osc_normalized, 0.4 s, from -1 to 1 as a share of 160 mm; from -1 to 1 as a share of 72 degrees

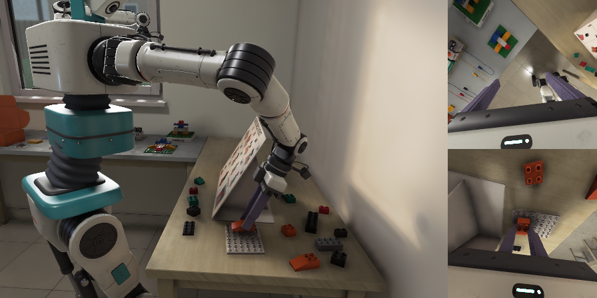R 280 -430 39, -30 29 -91, -69 -72 0, 30. L 436 339 396, 0 0 -100, 0 -100 0, 128. Base. Camera -270 -864 445, 69 67 -27, 70 -72 3

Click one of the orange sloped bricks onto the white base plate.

[-0.005, 0.007, -0.097, 0.004, -0.006, 0.000, 1.00, 0.000, 0.000, 0.000, 0.000, 0.000, 0.000, -1.00, 0.000, 0.000, 0.000]
